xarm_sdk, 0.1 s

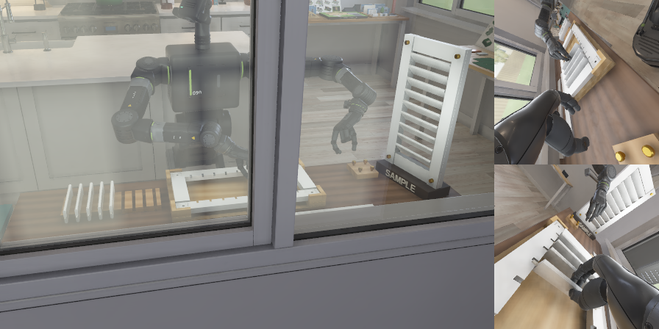R 483 82 847, 21 19 -96, 7 97 21, 5, tips 15 37 124, 24 56 125, 6 58 125, -10 43 56, -22 42 51. L 463 458 906, 42 5 -91, -12 99 0, 53, tips 15 -13 124, 24 -81 126, 6 -81 125, -10 -40 66, -22 -39 59. Base. Camera 1936 -357 1653, -86 25 -45, 27 96 1
right.set_servo_cartesian([483.3, 81.6, 846.6, 167.5, 11.0, 173.4])
right.set_gripper_position(44)
right.move_thumb(14.9, 37.0, 123.8)
right.move_index(23.8, 56.4, 125.0)
right.move_middle(5.8, 57.5, 124.6)
right.move_ring(-10.2, 42.7, 55.9)
right.move_little(-22.0, 41.9, 50.5)
left.set_servo_cartesian([463.0, 458.4, 906.2, -179.8, 24.7, -172.9])
left.set_gripper_position(470)
left.move_thumb(14.8, -12.8, 124.2)
left.move_index(23.7, -80.5, 125.5)
left.move_middle(6.2, -81.4, 125.2)
left.move_ring(-9.8, -40.0, 66.4)
left.move_little(-21.6, -39.2, 59.1)
base.move(0.0, 0.0, 0.0)

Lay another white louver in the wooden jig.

right.set_servo_cartesian([482.9, 86.0, 842.8, 167.6, 10.9, 173.4])
right.set_gripper_position(0)
right.move_thumb(17.8, 52.1, 117.9)
right.move_index(21.9, 47.7, 121.4)
right.move_middle(5.8, 51.0, 121.7)
right.move_ring(-10.3, 42.9, 55.6)
right.move_little(-21.5, 41.6, 51.0)
left.set_servo_cartesian([463.0, 458.3, 906.2, -179.9, 24.7, -172.9])
left.set_gripper_position(474)
left.move_thumb(14.6, -13.1, 124.2)
left.move_index(23.7, -80.4, 125.5)
left.move_middle(6.2, -81.2, 125.7)
left.move_ring(-9.9, -39.4, 65.8)
left.move_little(-21.1, -39.4, 58.7)
